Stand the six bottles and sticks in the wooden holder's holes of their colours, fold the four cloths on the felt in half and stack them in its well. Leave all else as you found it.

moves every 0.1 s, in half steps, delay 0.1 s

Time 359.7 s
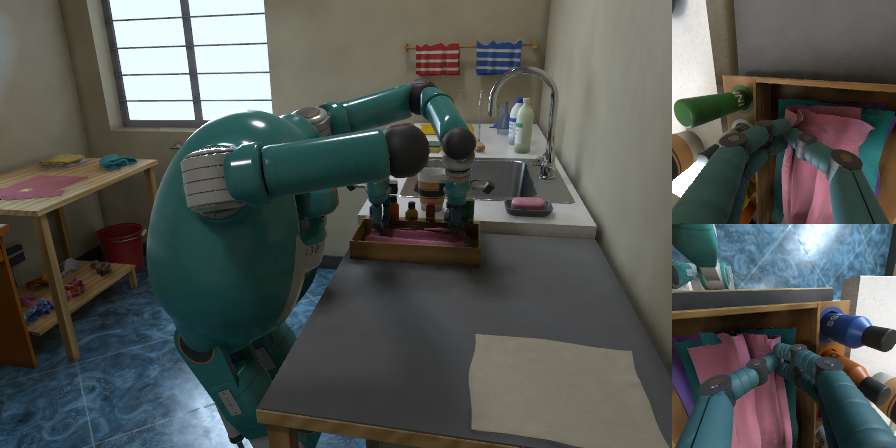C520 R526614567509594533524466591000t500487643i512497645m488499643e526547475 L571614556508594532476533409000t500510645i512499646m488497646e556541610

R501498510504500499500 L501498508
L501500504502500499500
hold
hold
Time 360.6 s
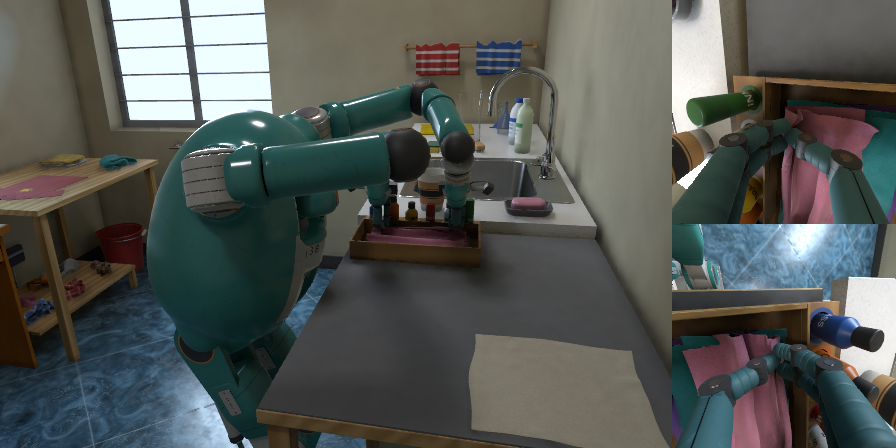C520 R527614570511591541523458588000t500487643i512497645m488499643e527550472 L571614559511591540477542412000t500510645i512499645m488497646e558541606

R502508506516500497500e502512482 L503508508516500497500
R500508506513500495500e501510485 L502508506514500497500
R501504504511500496500 L501506502511500496500e505494477
R501502502510500499500 L501502502509500497500
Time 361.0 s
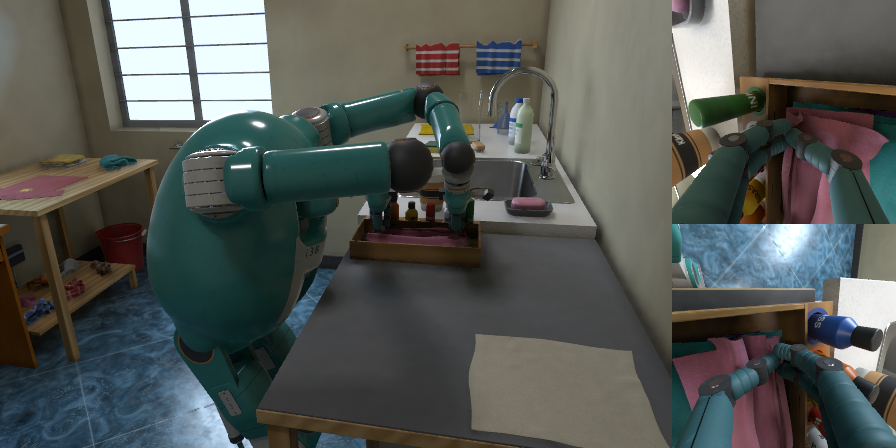C520 R527615571514586550521448583000t500487643i512497645m488499643e527553469 L572616560513586550478552417000t500510645i512499645m488497646e559542601

hold
hold
hold
hold
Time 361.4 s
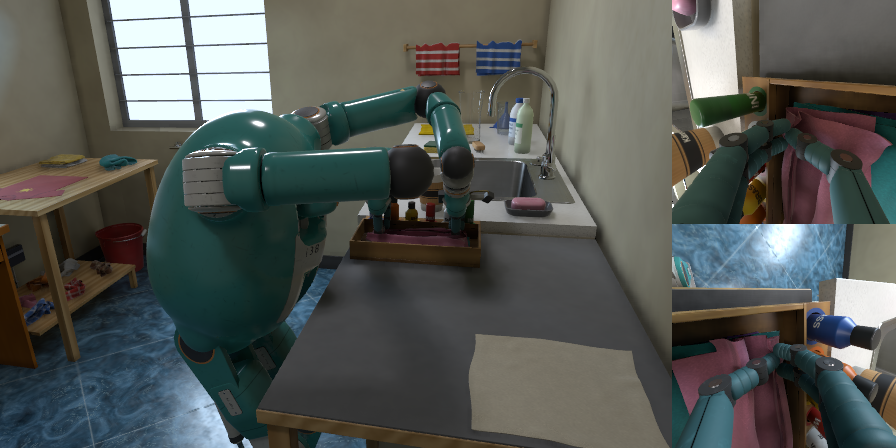C520 R528616571514584553521445581000t500487643i512497645m488499643e527554468 L572616560514584553479555419000t500510645i512499645m488497646e560542600

Ri500488493m500492496 L499500498i500514493
R499498498t500510496i500495496m500498499 L499498496t500487493i500507495m500508495
R499496496t500502500i500509500m500510502 L499496496t500499498i500494499m500495499
R498496494t500496502i500519501m500517503 L500496494t500507501i500485501m500486501
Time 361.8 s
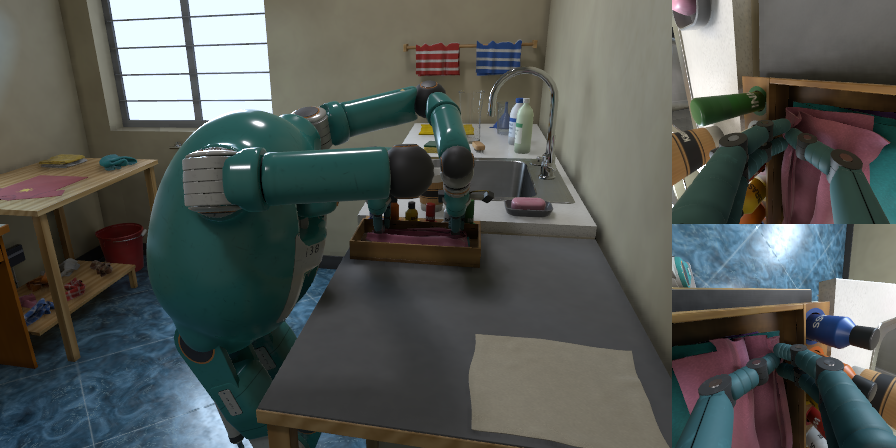C520 R527615571514584553521445581000t500488643i512499645m488501644e527553467 L572615560514584553479555419000t500510644i512497645m488496645e560541599

R498496494t500493503i500519502m500518503 L500496494t500509501i500484501m500485501e501486489
R500494494i500515502m500512502 L498494494t500509502i500488502e499480490
R500492494497500499500t500497501i500506501m500505501 L499492496498500501500t500504501i500495501m500495501e497480497
R499490496496500499500 L499490496496500501500m500499500e496480499
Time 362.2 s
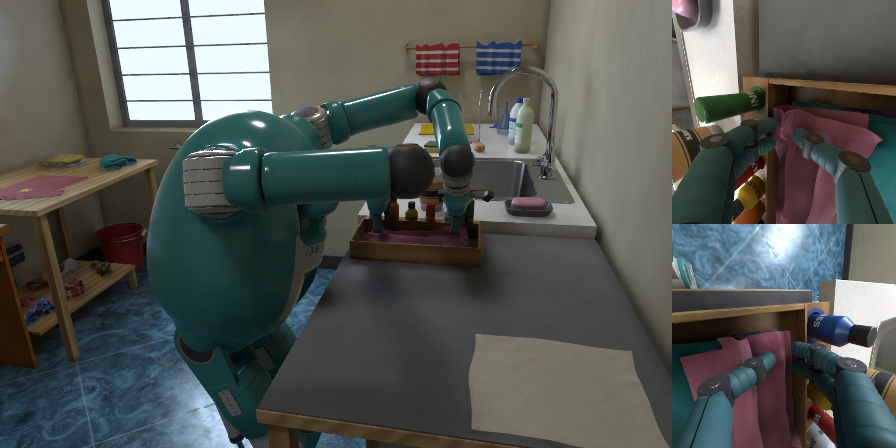C520 R527614569514584552521446581019t500482646i512518647m488517647e527552466 L572614558514584552479554419019t500518645i512483646m488482647e559538598

R499490498494500502500 L497490499494500502500
R502484499491500503500 L499484498490500501500
R500480500484500503500 L499480498485500505500
R499476496480500505500 L499476498481500506500
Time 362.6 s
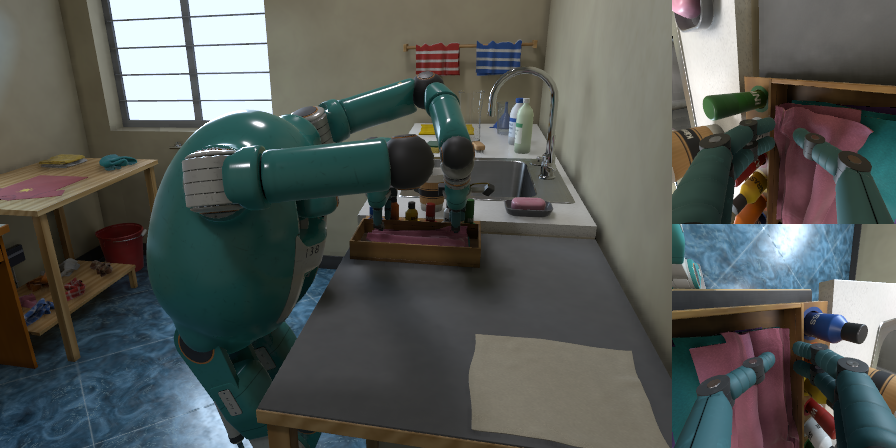C520 R527611569512588546522453585019t500481646i512518647m488517647e527548469 L571611558512588546477547415019t500519646i512482647m488483646e558535602

R497472492475500507500 L498470494475500507500
R499468490471500508500 L496468489471500508500
R497472486469500509500 L495472487469500509500
R495476485469500509500 L495478485469500509500
